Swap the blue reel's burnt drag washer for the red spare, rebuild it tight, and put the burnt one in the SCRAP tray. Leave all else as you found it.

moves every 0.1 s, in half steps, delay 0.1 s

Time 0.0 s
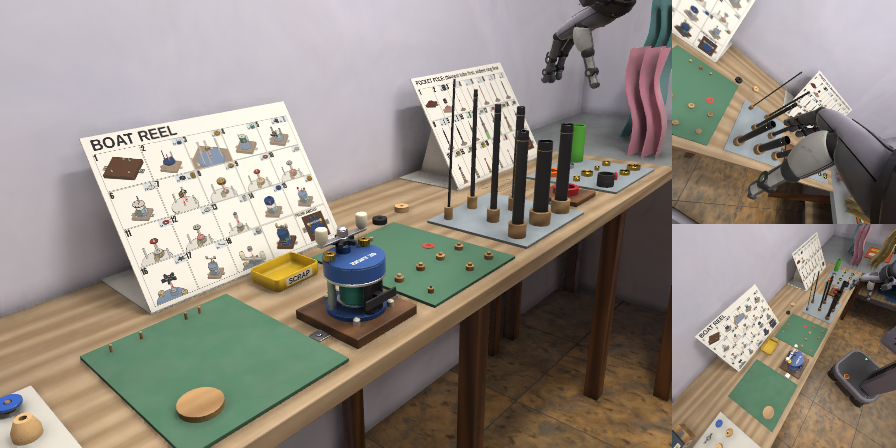C521 R592531481500600500462500593081t513490603i518589604m503590605r489590602e667522473

hold
B500502501
B500507503
B501515505
B501523508
B501530511
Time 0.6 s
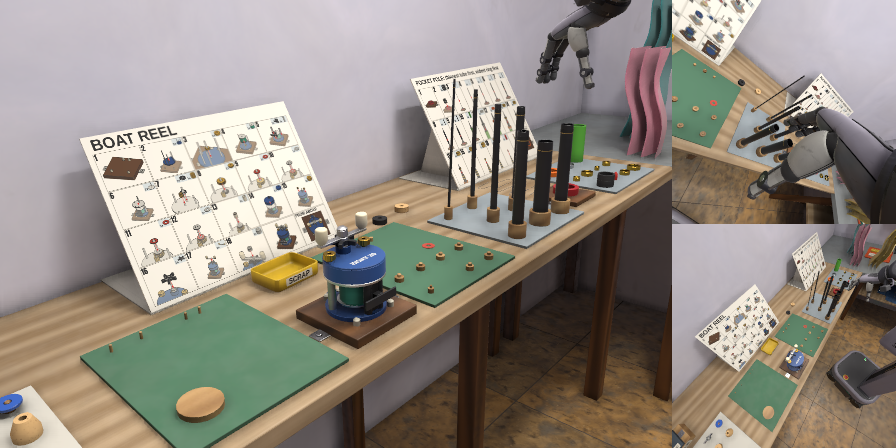C521 R588531478500600500461500592081t513490603i518589604m503590605r489590602e664522472

B501537514
B501544516
B501550518
B501554521
B501559523
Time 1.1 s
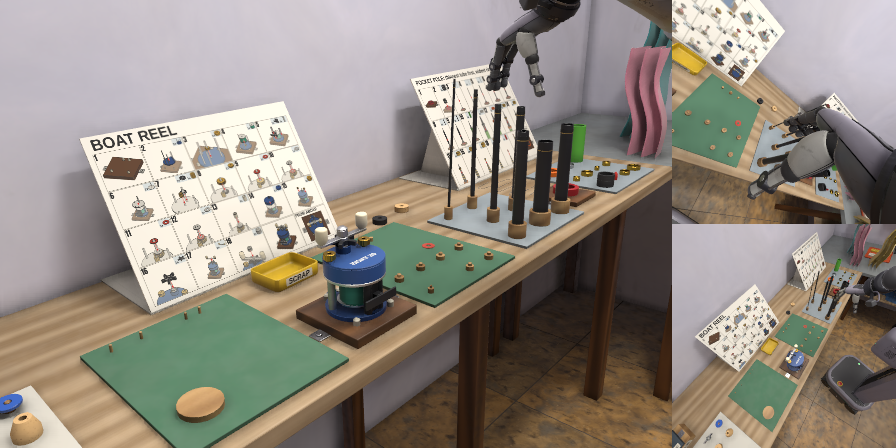C521 R563531465500600500456500590081t513490603i518589604m503590605r489590602e641522464

B501563524
B502567524
B502569525
B501571526
B501572527
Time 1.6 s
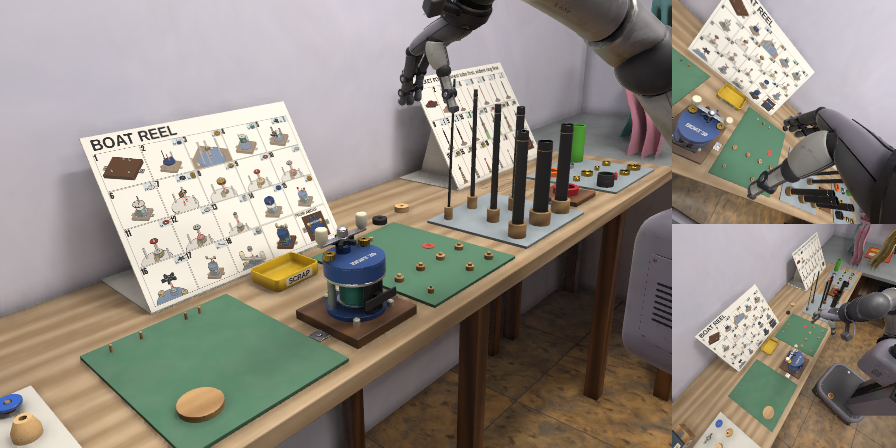C521 R527531441500600500448500585081t513490603i518589604m503590605r489590602e606522448

B501573527
B501572527
B501570526
B502567525
B502564524
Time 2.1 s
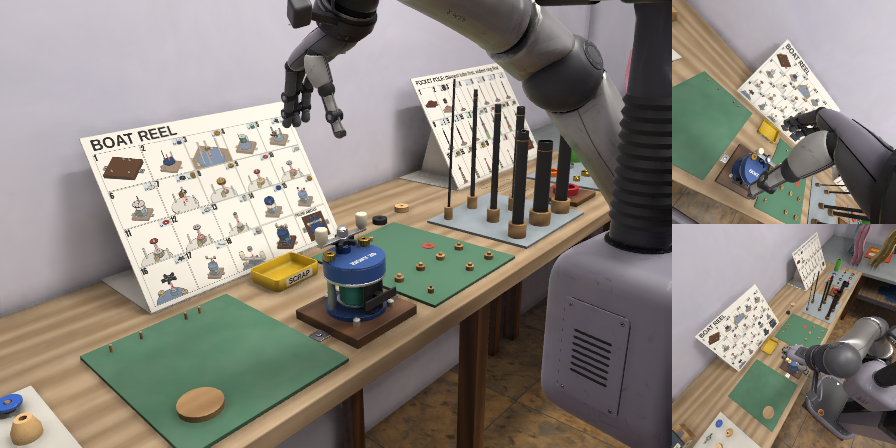C521 R490531411500600500440500580081t513490603i518589604m503590605r489590602e568522426

B501561523
B501556521
B501551519
B501545517
B501539515
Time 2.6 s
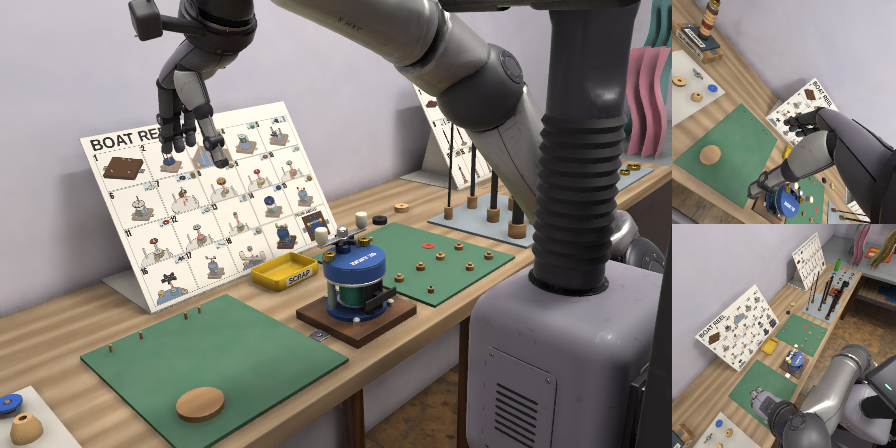C521 R463531385500600500433500575081t513490603i518589604m503590605r489590602e539522406

B501532512
B501525509
B501518506
B500510504
hold
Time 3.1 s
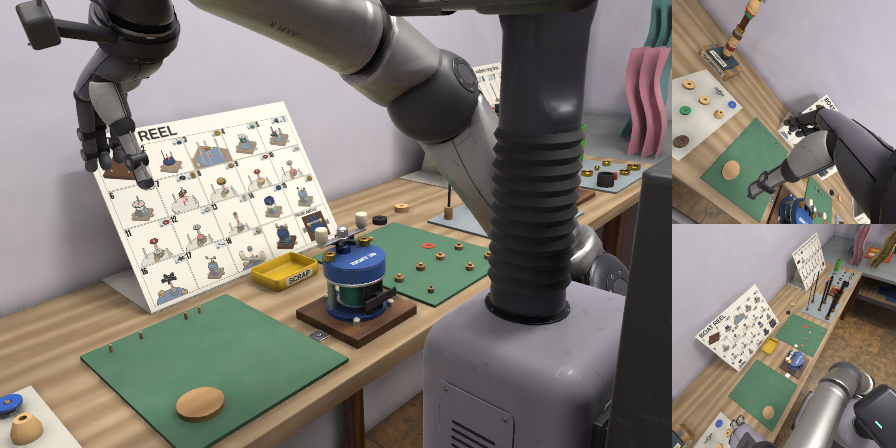C521 R451531372500600500431500572081t513490603i518589604m503590605r489590602e524522394

hold
hold
hold
hold
hold
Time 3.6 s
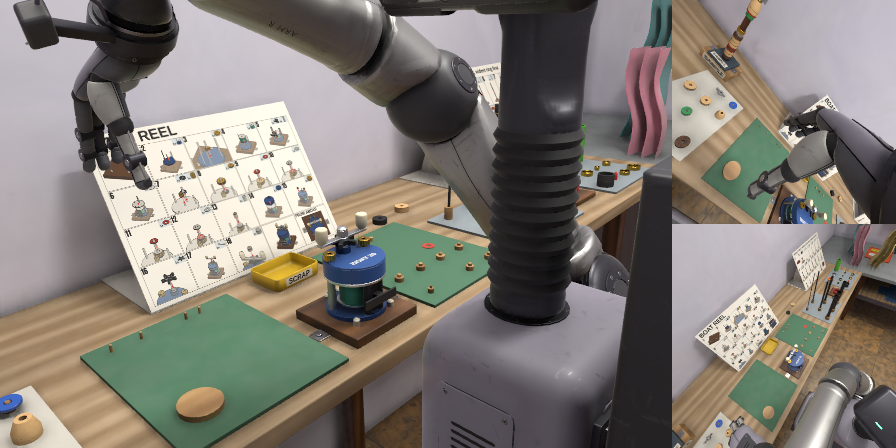C521 R451531372500600500431500572081t513490603i518589604m503590605r489590602e524522393

hold
R500496500
R500486500e500488500
R500470500e500470500
R500452500e499454498
R500438500e498448492
R500438500e498448492
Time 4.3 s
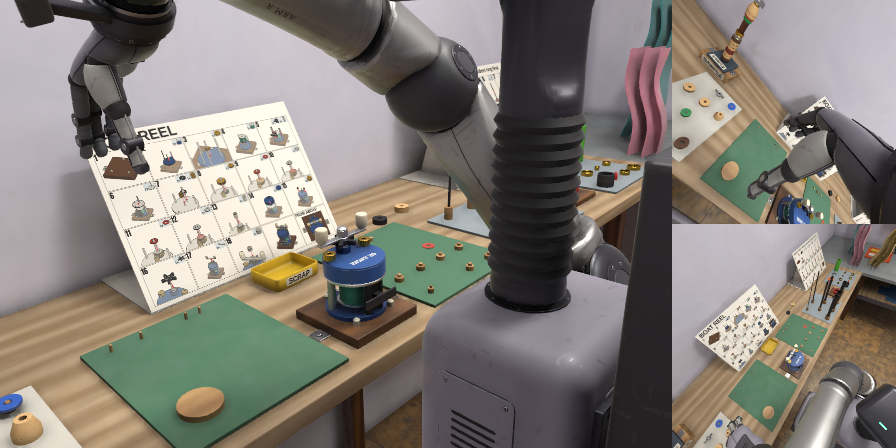C521 R451527372500600500431500572081t513490603i518589604m503590605r489590602e524518393

R500442500e500448496
R500446500e499448498
R500448500e500448500
R502452499e499448503
R500462500e501448511
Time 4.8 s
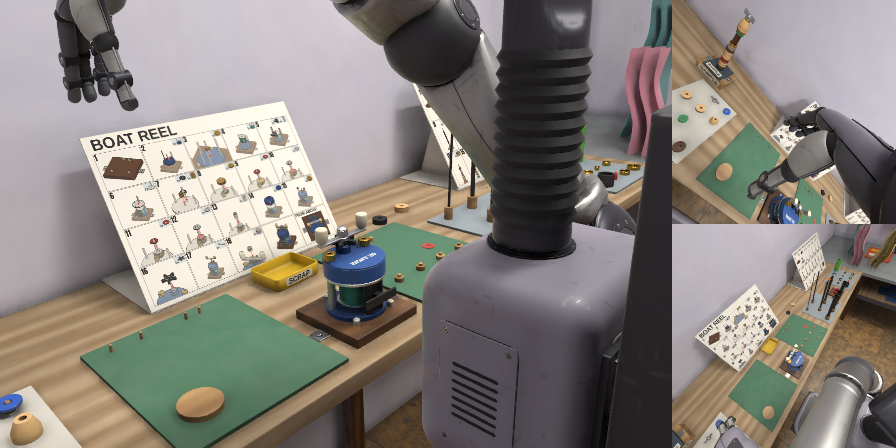C521 R451514372500600500431500572081t513490603i518589604m503590605r489590602e523506392

R500476500e501464511
hold
hold
hold
hold
Ri499500500m500496500r500499500
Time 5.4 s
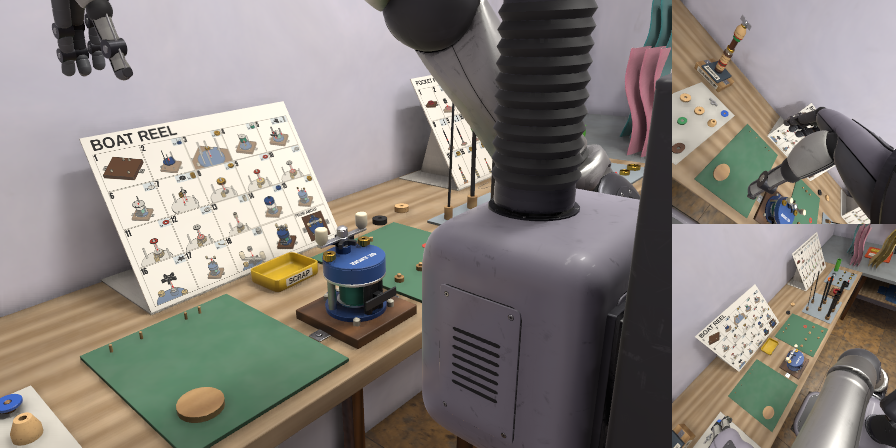C521 R451509372500600500431500572081t513490603i518589604m503590605r489590602e524500393

Ri498500500m500476497r500485501
Ri496500500m501455480r501459492
Ri496500500m502454466r502447467
Rm501471462r502461457
Rm501489474r502483465
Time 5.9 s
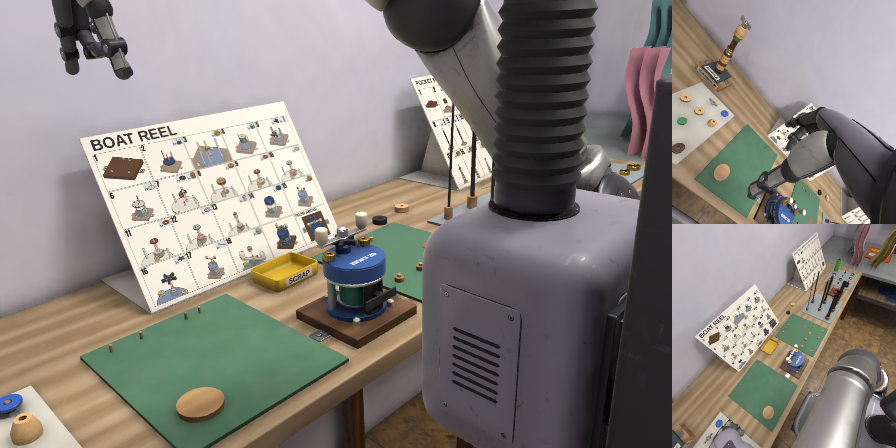C521 R451509372500600500431500572063t513490603i514589604m504542581r490541584e524500393

Rr501497484
Rr500499494
Rr500500495
R498498501501500502500
R492492506502502508500
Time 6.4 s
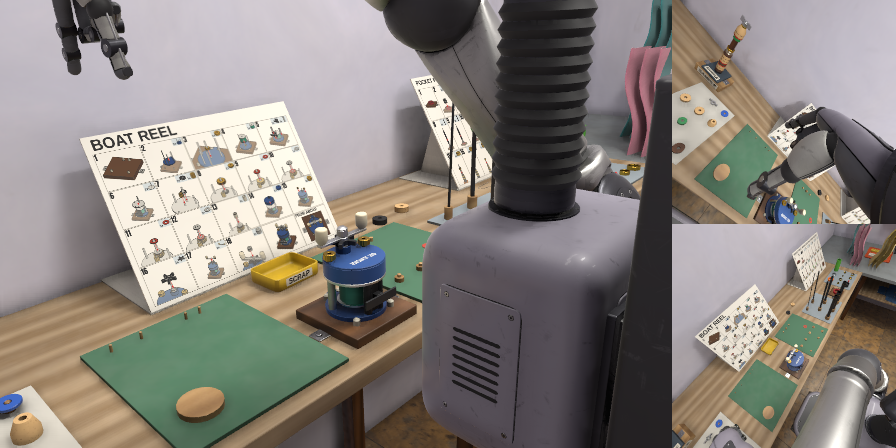C521 R451509372500600500431500572060t513489603i513588604m505536563r492533557e524500393

R483484515504504516500
R474474524505504529500
R465462533508504538500
R457448540510504551500
R453434544513502561500
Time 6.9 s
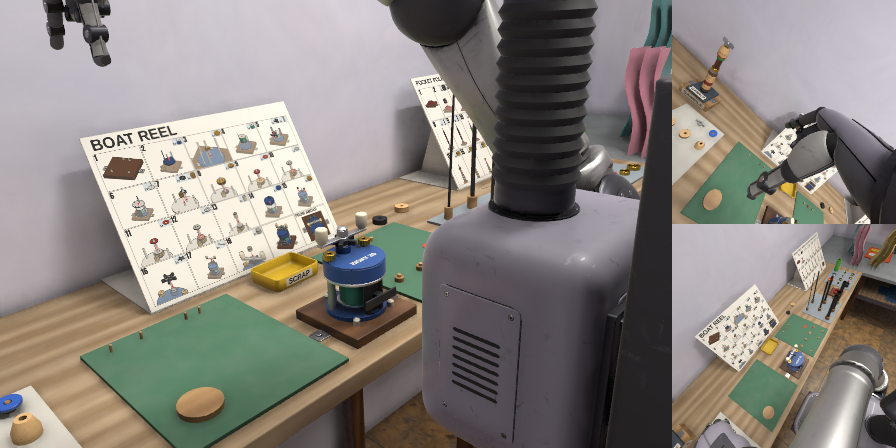C521 R445504377482598504434485573060t513489603i513588604m505536563r492534555e525499395

R454420546516498568500
R456406547519492573500
R464394540521484577500
R474388529524476578500
R487388513527464576500
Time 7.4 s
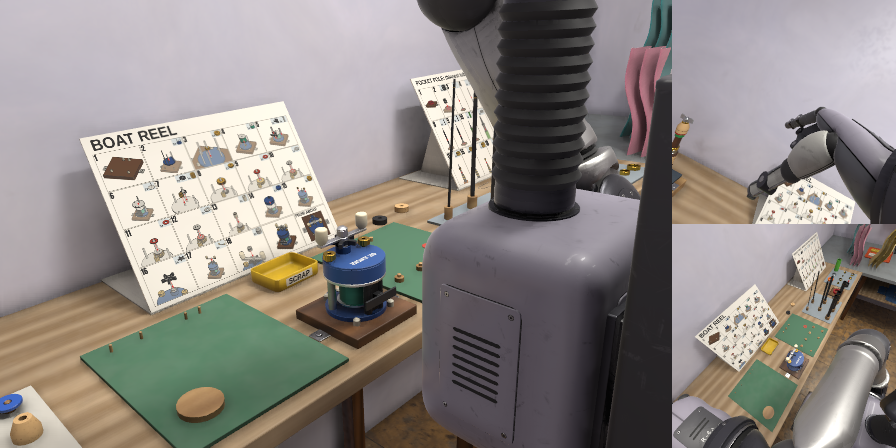C521 R434484387434574513449444566060t513489603i513588604m505536563r492534555e532496403

R503398496531454570500e557494554
R519416479537444560500e562496556
R537438466545438549500e568498555
R553466462556436536500e573504560
R568498466566436525500e578510561
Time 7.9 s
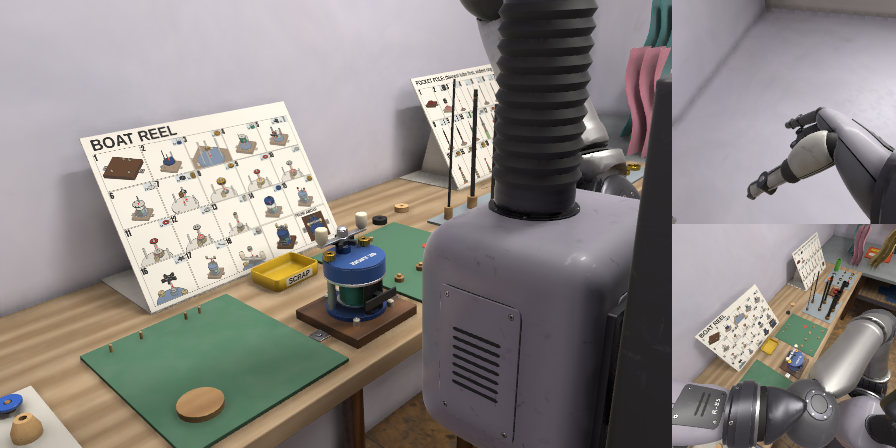C521 R436463384406534495466411530060t513489603i513588604m505536563r492534555e545494414

R577532479571438511500e580520565
R580564511565444496500e580530569
R579590554553454480500e580542574
R574616593543464465500e579552572
R573642618537476452500e578558566
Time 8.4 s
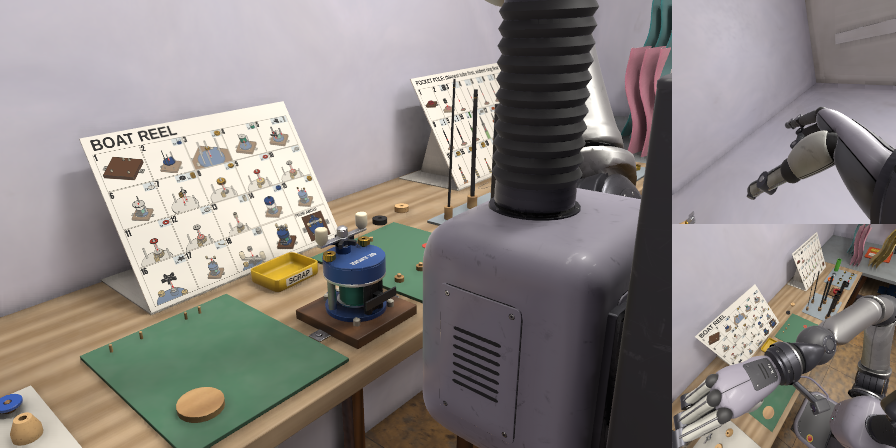C521 R453473385412540472468409473060t513489603i513588604m505536563r492534555e562499429

R575662630533486441500e576564558
R580674637528498432500e573564551
R585678638526508427500e568564542
R591676636520516425500e564562533
R593666628517522427500e557560525
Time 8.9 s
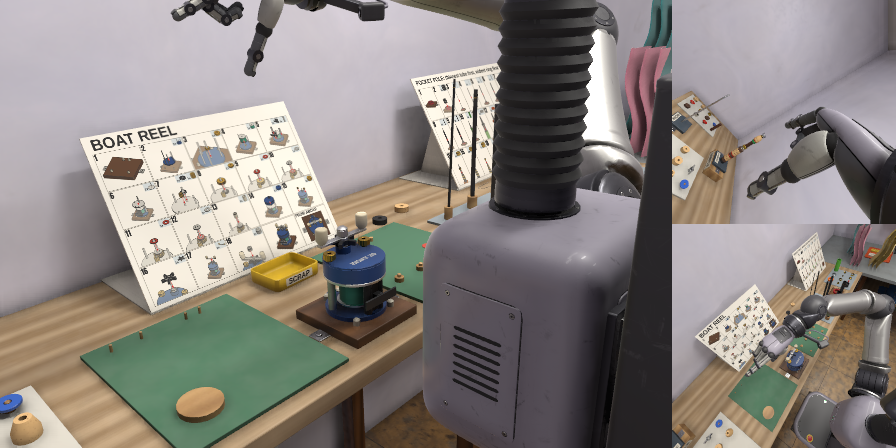C521 R471511414442579481435440453060t513489603i513588604m505536562r492534555e578513442

R593652619515526432500e550556519
R591634604513526437500e543552514
R585614589510526444500e537546511
R577594573507526452500e530538507
R565574557507522461500e524530503
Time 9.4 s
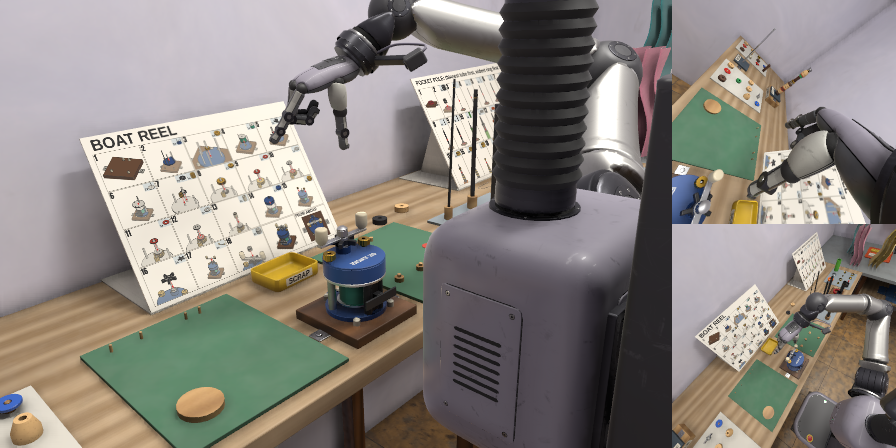C521 R492542439482598496408482465060t513489603i513588604m505536562r492534555e590526446

R549554540505518470500e519522502
R533534526504512480500e512516501
R517518512
R506506504502502495500
R500500500
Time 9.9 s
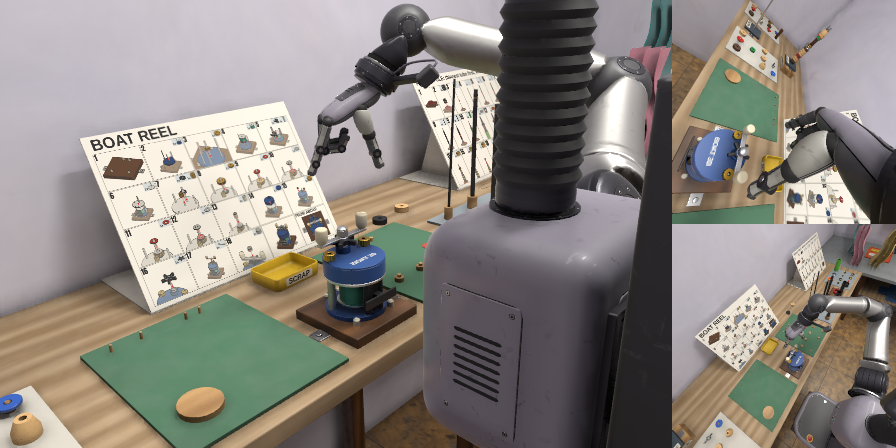C521 R502552447499600499403499475060t513489603i513588604m505536562r492534555e594531447

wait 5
R498498496
hold
R498498496
hold
hold
R496512497500532500500t500505501i500495501
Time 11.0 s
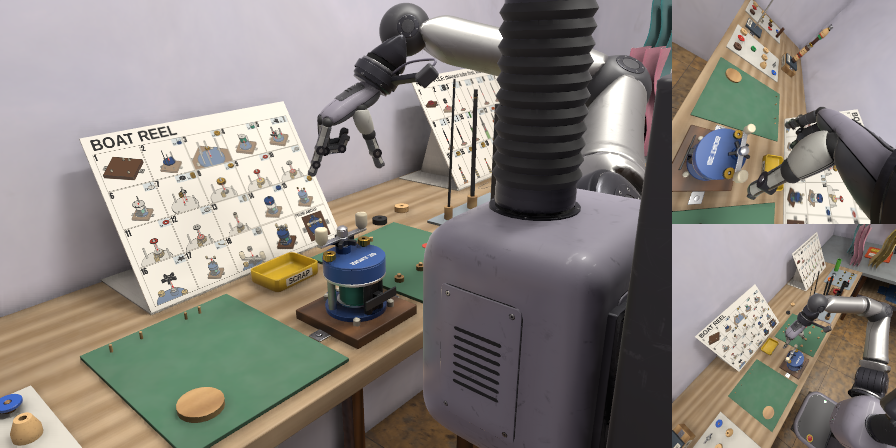C521 R502552447500600500403500475060t513489603i513588604m505536562r492534555e594531447

R494526496500562500500t500509500i500489496
R493538495501584502500t500512496i500488492
R493540495501590502500t500513489i500491489e511502495
R493538495500592500500t500512487i500492488e497494499
R494534496500594500500t500511490i500490493
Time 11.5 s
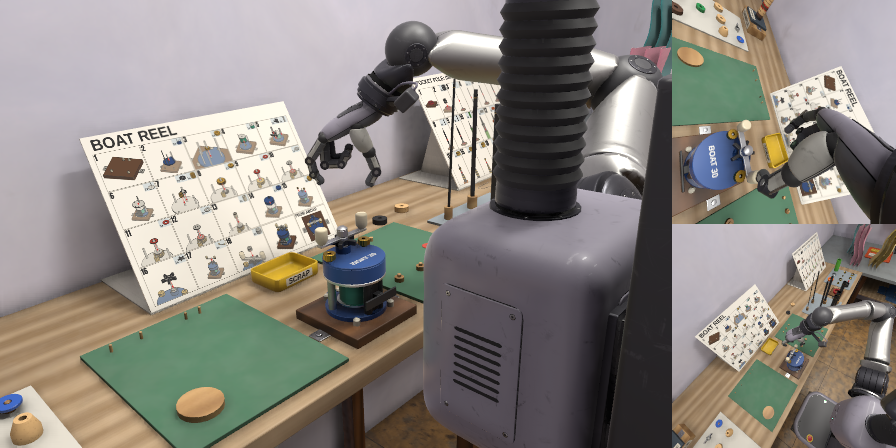C521 R501559446500600500403500524037t513505598i513573597m505536562r492534555e597531445

R494530496500594500500t501511495i501489496
R496526496501588502500t501510498e460460500
R496524497501562502500t501505499i501495500e465478506
R496520497i500496500
R497514499
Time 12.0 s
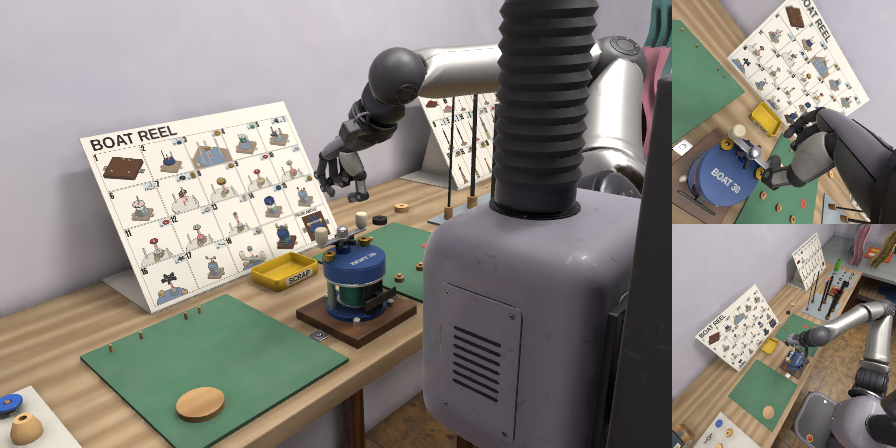C521 R500565446500600500434500575018t514518590i514560591m505536562r492534555e591525445

Rt500501500i500498500
Rt500503500
Rt500507498i501492497m500500499r500500499
Rt500502500i500500501m500501500r500500501
Rt500507498i501493497m500500499r500500499
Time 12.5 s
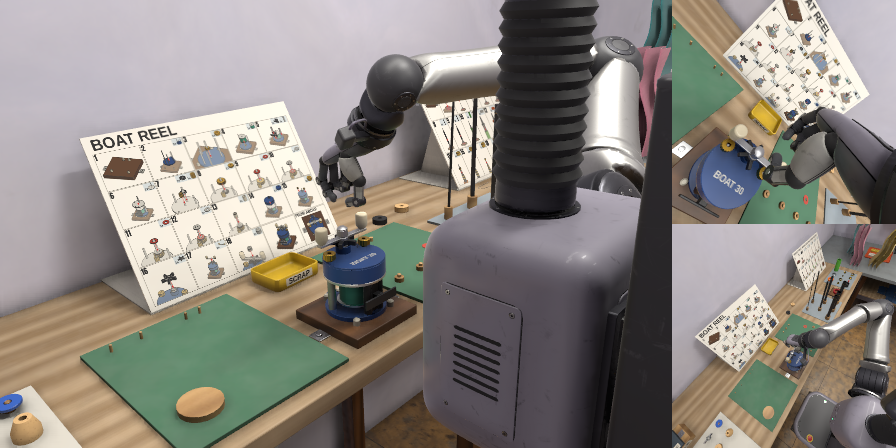C521 R500567446500600500435500576011t514522589i515555590m505536562r492534555e590525446

Rt500498501i499504501m500500501r500500501
hold
hold
R497498495
R497500490500502500500
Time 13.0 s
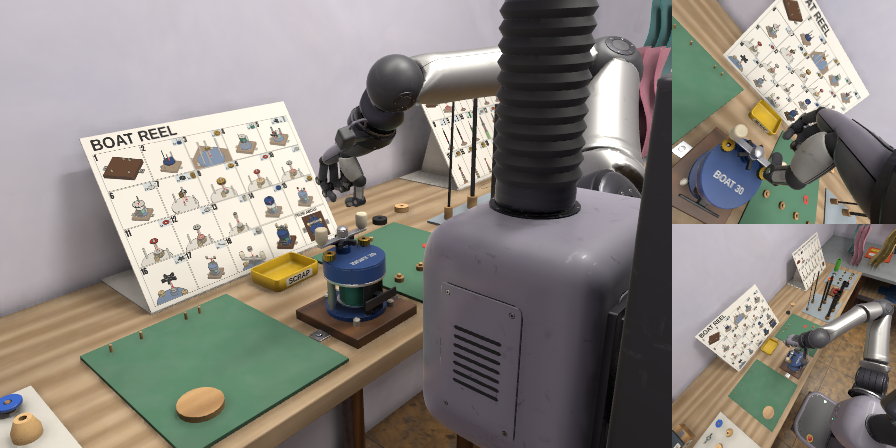C521 R500567446500600500435500576013t514521590i514558591m505536563r492534556e590525446

R497508490
R497518495
R498524496
R499526498
R499526498
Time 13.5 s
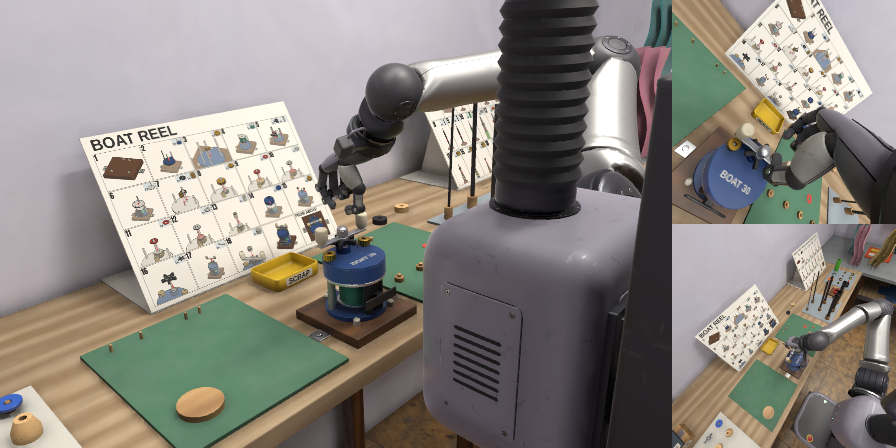C521 R500570445500600500436500577014t514521590i514558591m505536563r492534556e589524446

R499526498
R499526498
R499524498
R499526498
R499524498
